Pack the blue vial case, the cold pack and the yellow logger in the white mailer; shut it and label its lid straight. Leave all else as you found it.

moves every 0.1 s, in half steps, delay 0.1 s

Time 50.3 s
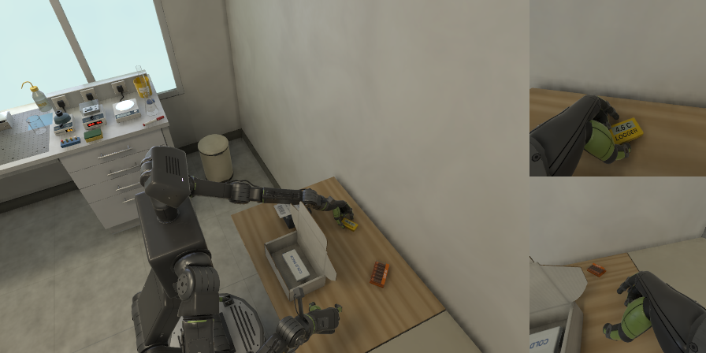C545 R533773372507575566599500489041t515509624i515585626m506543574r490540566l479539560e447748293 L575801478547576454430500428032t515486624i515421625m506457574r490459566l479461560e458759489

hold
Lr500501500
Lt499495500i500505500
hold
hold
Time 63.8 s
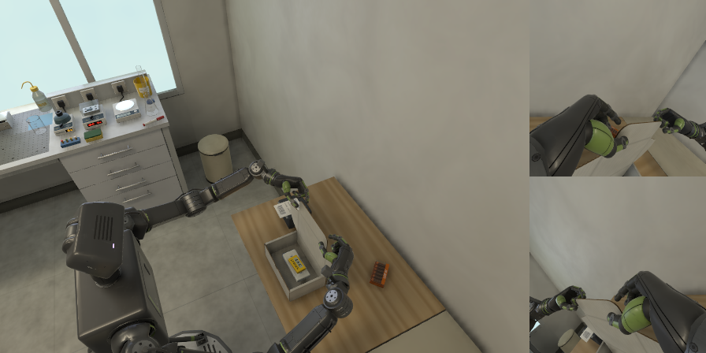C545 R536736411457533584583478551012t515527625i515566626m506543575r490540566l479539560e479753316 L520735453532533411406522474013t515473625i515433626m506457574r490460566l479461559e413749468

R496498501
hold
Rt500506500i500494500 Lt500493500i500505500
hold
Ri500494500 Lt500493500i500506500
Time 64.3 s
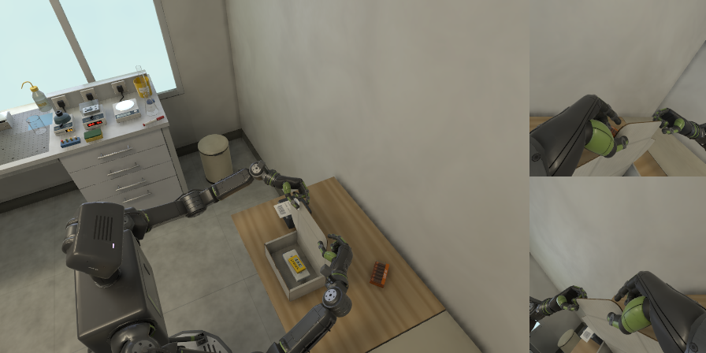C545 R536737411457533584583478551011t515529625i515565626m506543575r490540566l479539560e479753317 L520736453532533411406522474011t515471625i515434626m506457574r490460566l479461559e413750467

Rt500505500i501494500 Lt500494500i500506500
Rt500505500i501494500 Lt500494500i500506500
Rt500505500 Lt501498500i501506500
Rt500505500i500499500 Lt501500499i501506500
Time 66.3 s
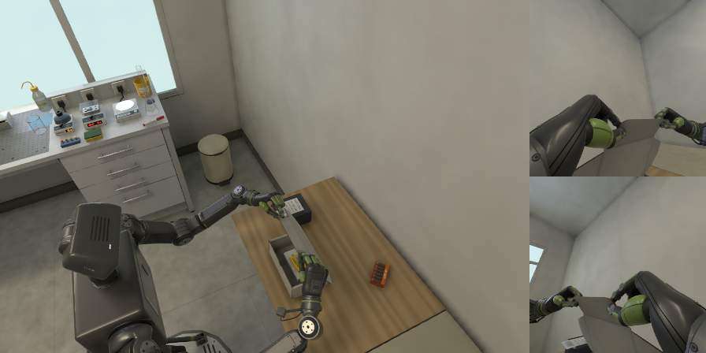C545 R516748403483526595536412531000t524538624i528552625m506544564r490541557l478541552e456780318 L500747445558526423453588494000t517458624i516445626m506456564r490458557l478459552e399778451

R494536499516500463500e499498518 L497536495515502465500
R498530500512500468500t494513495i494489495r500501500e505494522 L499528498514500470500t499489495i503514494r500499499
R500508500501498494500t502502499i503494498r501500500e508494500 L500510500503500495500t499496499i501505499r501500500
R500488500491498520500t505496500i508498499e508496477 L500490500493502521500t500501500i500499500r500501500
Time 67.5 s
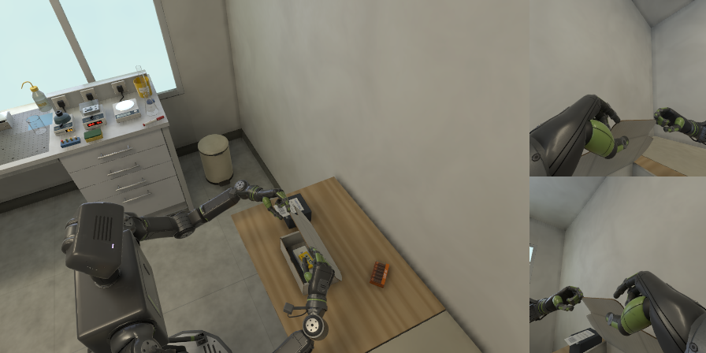C545 R522744402475531592556427539016t517526624i518571626m506543571r490541562l479539557e464772306 L503742449550531419433573486015t516474624i515430625m507457570r490460562l479461556e398772460

R526488449483504533500t499504500i498499500r500500502 L480490555489494534500t500495499i501502499l500500501
R532504455482508529500t500509498i500494498m500500499r500500499l500500499 L490504555493492533500t500490498i501507499m500499500r500500501l500499499
R539512460480510528500t500503499i500496499m499500500r500501500l501500500 L498514555493490535500t500498500i500501500m500500501r500500501l501500500
R540516465478510529500t500497500i500499500m500500501r500500501 L501516554493488535500t500495499i500506499m500500499r500500499l501500499
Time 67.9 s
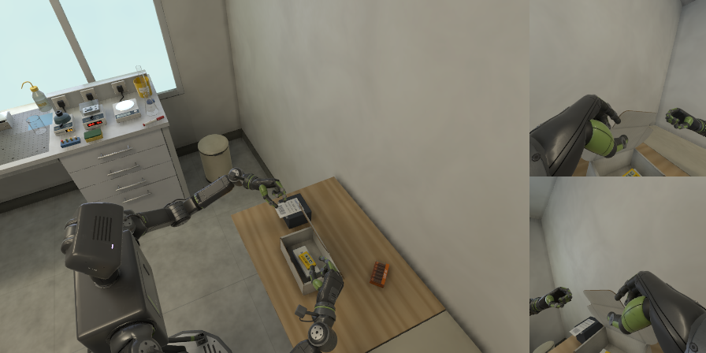C545 R527742391470536589572448545010t515530624i515567625m507544574r490540565l478539559e469764294 L499741460544536418417552478010t515469624i516433624m507457573r490460565l478461559e393765470

R540520471478510529500m500500501l500500501 L504522550495488536500t499506501i499499501m500500502r500500501l500500501
R538522479478512528500 L509524544495490536500t500505501l500500501
R538528487478512528500 L517528537495490536500
R538532495478510529500 L523532531495488536500
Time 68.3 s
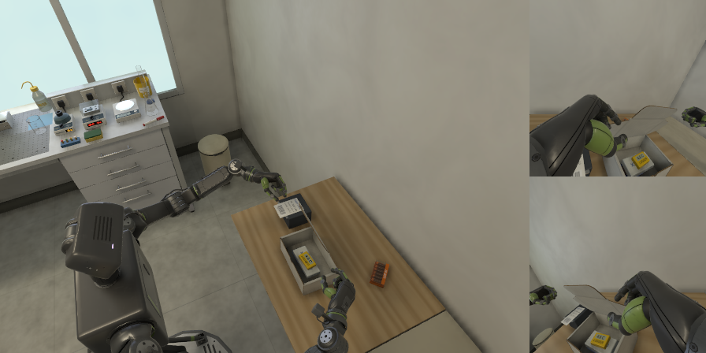C545 R537747385469543585585473545012t515527624i515566625m506543574r490540566l479539560e473755290 L501746472540543419409527469010t515471624i515434625m507457574r490460566l479461559e393757476

R535532501478510528500 L525532525495488534500
R531528502481510524500 L522530520494490530500
R516516500488506514500 L511516513497494518500
R504504501e507488506 L501504502
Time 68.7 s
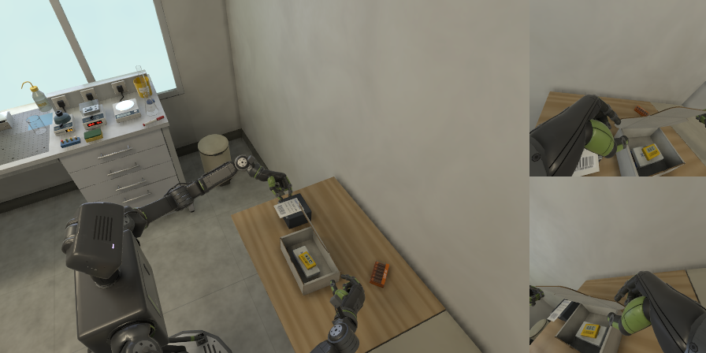C545 R545755384466549580591497541013t515527624i515566625m506543574r490540566l478539560e478749293 L506754478535549420408502461012t515472625i515433626m507457574r490460566l479461560e399750477

hold
hold
hold
hold
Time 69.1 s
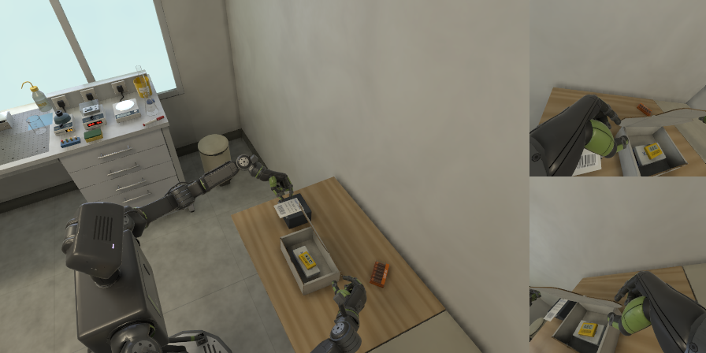C545 R546756384466550579592500540013t515527624i515566625m506543574r490540566l478539560e478747293 L507754478535550421408500460012t515472625i515433626m507457574r490460566l479461560e400750477

hold
R498496501
hold
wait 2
R490482508509498490500 L501506473506500501500t500501500i500499500
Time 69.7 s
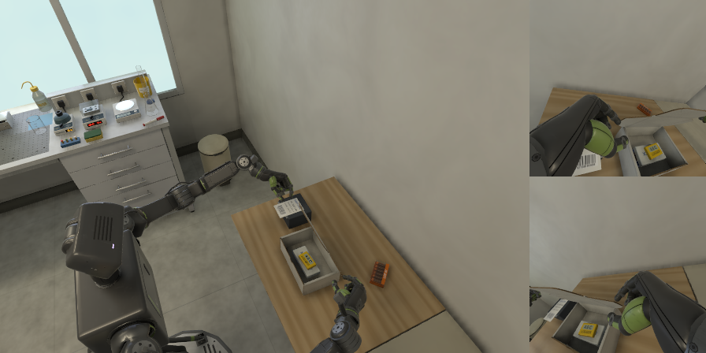C545 R546755385466550579592500540013t515527624i515566625m506543574r490540566l478539560e479747294 L507754478535550421408500460012t515472625i515433626m507457574r490460566l479461560e400750477

R483464518516494479500 L503514447513502505500e494504500
R477458525519492474500 L505524423519502507500t500501500
R476456529519492474500 L506526411523502508500
R476458531521492474500 L506532403522504510500
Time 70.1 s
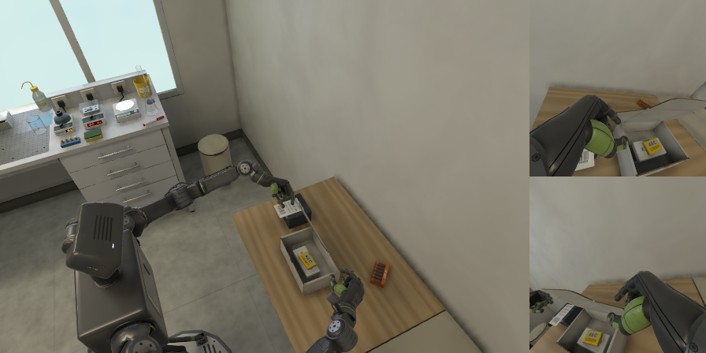C545 R543749388468547583589485543013t515527624i515566625m506543574r490540566l478539560e477750294 L508758469532557425408500461014t515473624i515433626m507457575r490460566l479461560e398751477

R477458531522492472500 L506530403522504510500
R480464530522494472500 L509532401524502510500
R480470530521494474500 L509530401525502508500
R478478523519494476500 L506530403525504508500
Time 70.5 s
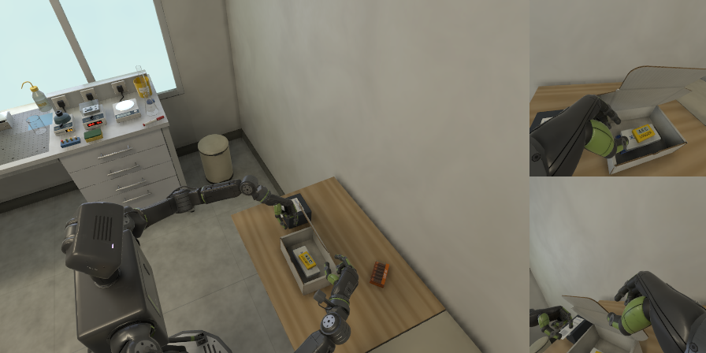C545 R539741396472540588581461543013t515527624i515566625m506543574r490540566l478539560e476755299 L509766448526572435407500463014t515473625i515432626m507457575r490460566l479461560e400753475

R479482517516494479500 L506530403524504510500
R485488511509496488500 L508528405522502510500
L507528409523502508500
L505524425519502507500
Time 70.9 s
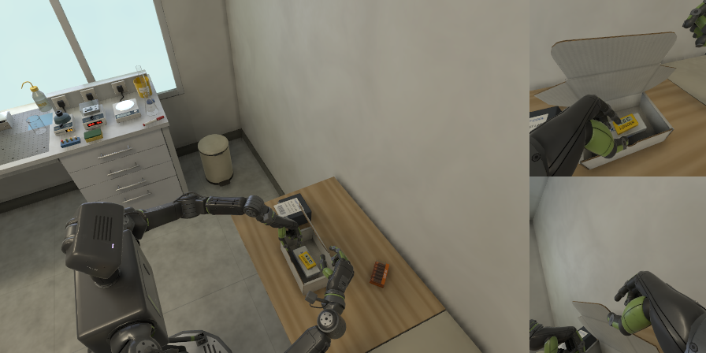C545 R535737400474534590573445541013t515527624i515566625m506543574r490540566l478539560e474760305 L511773428519584449407500465014t515473625i515432626m507457575r490460566l479461560e408754468

L503516447513502505500
L501506473
hold
hold
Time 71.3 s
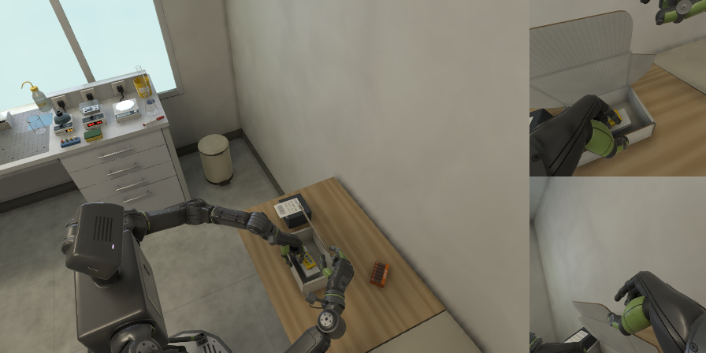C545 R535737400474533591572445541013t515527624i515566625m506543574r490540566l478539560e474760305 L512778416515589457406500466014t515473625i515432626m507457575r490460566l479461560e414755462

hold
hold
hold
R496498499 L498498501
hold
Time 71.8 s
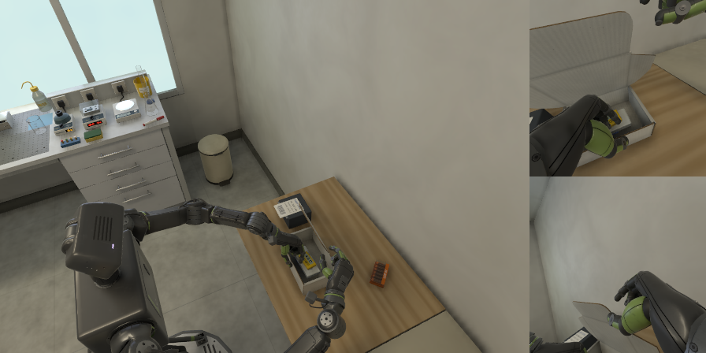C545 R535737400474533591572445541013t515527624i515566625m506543574r490540566l478539560e474760305 L512778417515589457406500466014t515473625i515432626m507457575r490460566l479461560e414755462

hold
R496496501
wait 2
R490504522 L496510499504500501500
R485510544500498500500 L497522497508498502500
R484512545 L497530497
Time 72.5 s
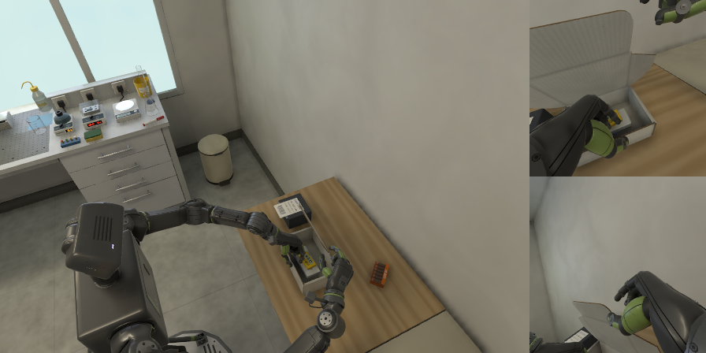C545 R535737401474533591572445541013t515527624i515566625m506543574r490540566l478539560e474761305 L512778417515589458406500466014t515473625i515432626m507457575r490460566l479461560e414755462

R489508534 L498530500e499506498
R492504525 L498524500
R494500515 L498514501
R494500507
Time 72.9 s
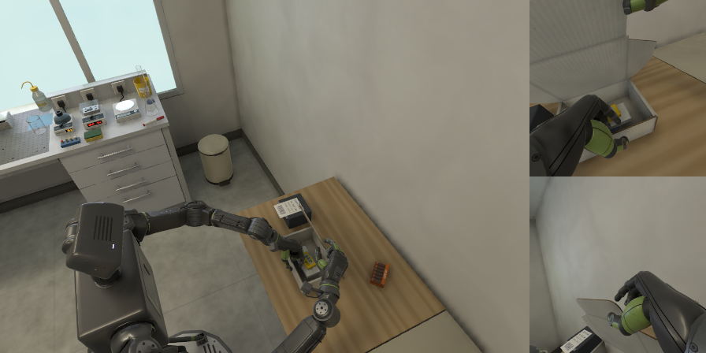C545 R533740409473533590572445542013t515527624i515566625m506543574r490540566l478539560e474762311 L512785416515591460406500465014t515473625i515432626m507457575r490460566l479461560e414757461

L496500499
hold
R498496500t500504500i500496500 Lt500494500i500506500
hold
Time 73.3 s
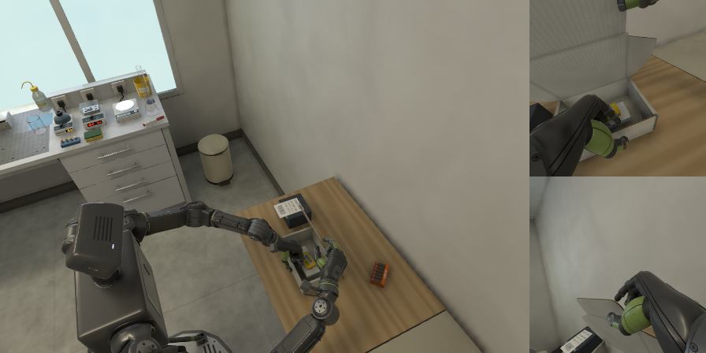C545 R532740410473533590572445542013t515527624i515566625m506543574r490540566l478539560e473762311 L512786416515591460406500465014t515473625i515432626m507457575r490460566l479461560e414757461

Rt500504500i500496500 Li501506500
Rt500503500i500496500 Lt500495500i501506500
Rt500503500i500496500 Lt500495500i501506500
Rt500503500i501496500 Lt500495500i501506500
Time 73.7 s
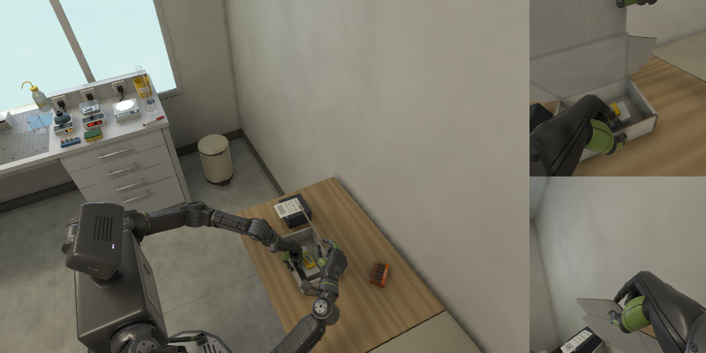C545 R532740410473533590572445542006t515532624i515561625m506543574r490540566l478539560e473762311 L512786416515591460406500465004t515467625i516440626m507457575r490460566l479461560e414757461

Rt500503500i501495500 Lt500495500i501506500
Rt500503500 Lt500497500i501506500
Rt500503500i500495500 Lt500494498i500506498m500500499r500500499
Rt500498500i500495500 Lt501487495i501512494m500500497r500500497l500500498
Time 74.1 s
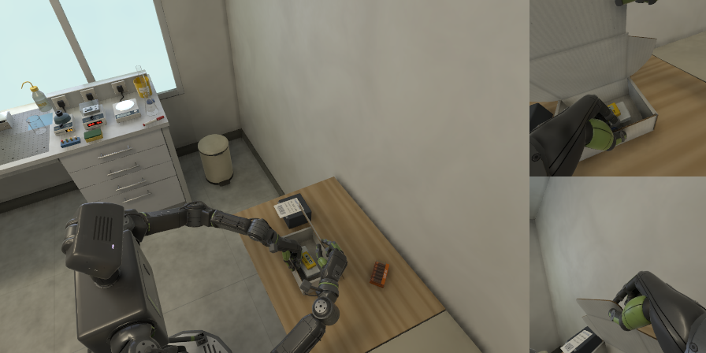C545 R532740410473533590572445542000t515536624i516556626m506543574r490540566l478539560e473762311 L512786416515591460406500465000t515463625i517447626m507457575r490460566l479461560e414757461

Rt499499500 Lt502479490i503518490l501500497
Rt500506498i501493497m500500499r500500499l501500499 Lt503478490i504518490m500500497r500500497
Rt502517495i503486493m500500497r500500497l501500498 Lt503477490i504520490m500500497r500500497l501499497
Rt503524491i504479489l501500497 Lt502479492m500500497r500500497
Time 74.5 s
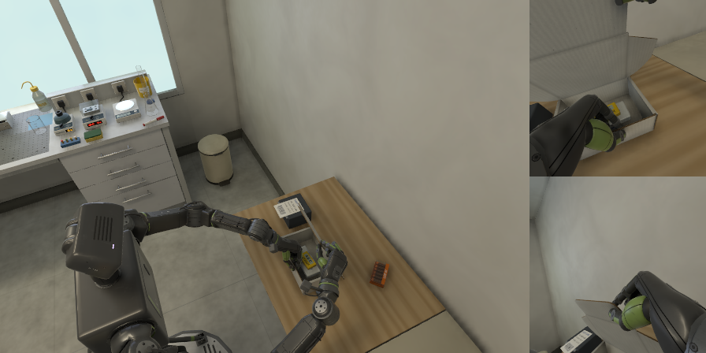C545 R532740410473533590572445542000t515535624i517552626m506543574r490540566l479539560e473762311 L512786416515591460406500465000t515460623i517448625m507457571r490460563l479461557e414757461

R494498499501500496500i504480490m500500497r500500497 Lm500500497r500500497l500500498
R485502496506500485500t501520492m500500497r500500497l501500497 L498498501i504521490m500500497r500500497l500500498
R475506492511500472500m500500497r500500497
R468512490512500468500m500500497r500500497l500500498e469536507 L498500501m500500497r500499497l500499498
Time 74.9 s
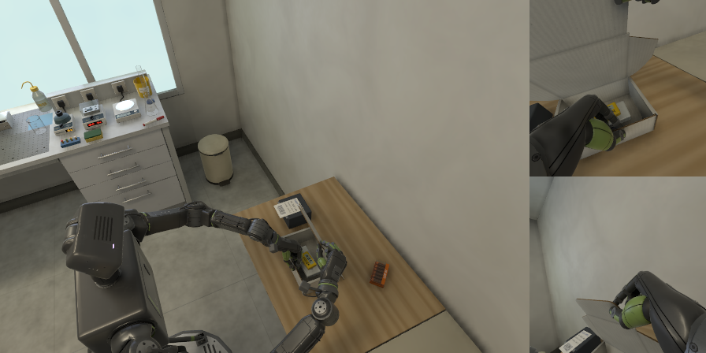C545 R531741410475533591568439540000t516538624i517551625m506544569r490540562l479539556e470766312 L512786416515591460406500465000t515460624i517448625m507456567r490460559l479460554e414757461

R466514489510500468500m500500497r500500497l500500498 L498502500
R470516488510500470500
R476518490511500474500m500500497r500501497l500501498 Lm500499498r499499499l500499499
R485516494510500476500
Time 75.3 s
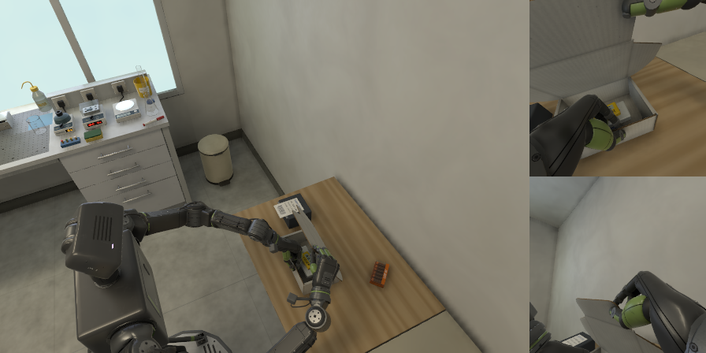C545 R525744408482530594553423535000t516538624i517551625m506544566r491540559l479539553e465772312 L512786416515590460406500465000t515460624i517448625m507456565r490459557l478459552e414757461

R492514498508500477500
R503514503508500477500i504479490m500501498r499501499l500501499 Lr500498499
R511516505505500479500
R515522506505500479500
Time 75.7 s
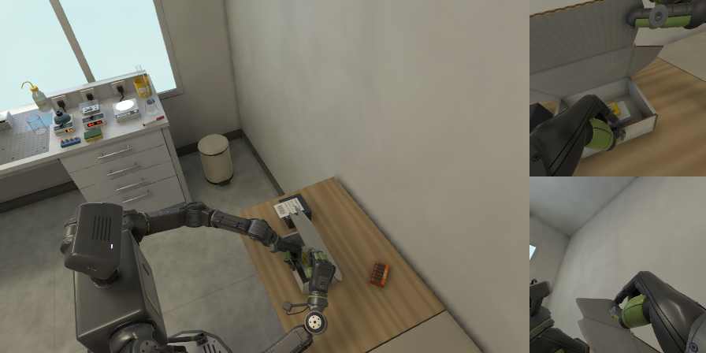C545 R524745407487525596539413529000t517539623i517552625m506544564r490541557l479540552e461775318 L512786416515590460406500465000t515460624i517448625m507455563r490458556l478459551e414757460

R515528508505502479500t497517493i504477489r500502499l500501499
R516534508505502479500
R518542509505500479500t492513494i504477489
R518544511505500479500t490510495
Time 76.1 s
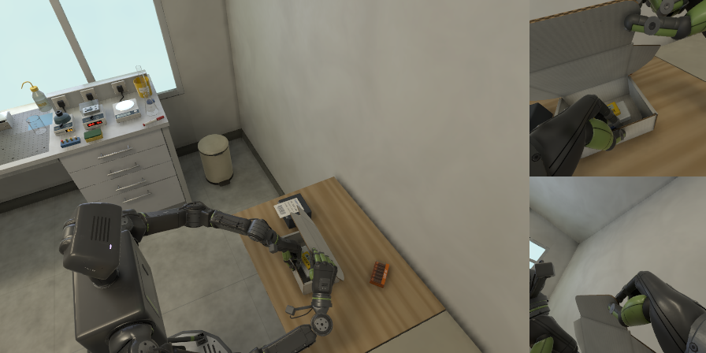C545 R526748407491521597524406523000t523545622i517555626m506545563r490543556l478541551e462774324 L512786416515590460406500465000t515459624i517447625m507455563r490457556l478459551e414757460

R516544510503502480500 L498500501
R511534507t488506497i505474487 L498500501
R507524506t494504499i504479492
R501512502490500516500t497501500i502492498
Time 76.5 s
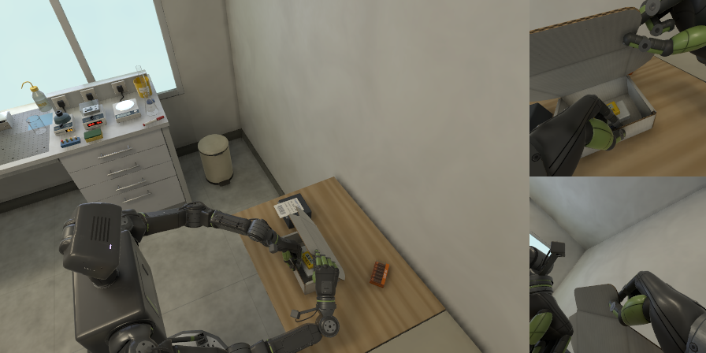C545 R529753409493516598511402517000t524548620i516557626m506545563r490543556l478542551e465770329 L512786416515590460406500465000t515459624i517447625m507455563r490457556l478459551e414757460

R498504501484500531500t500498500i500501500
R494490500485500535500t499496500i500502499
R488478497485500535500t500494500i500504499e493514457
R483474494488500532500t495482503i499511499m500499505r500498504l500499504e498510452
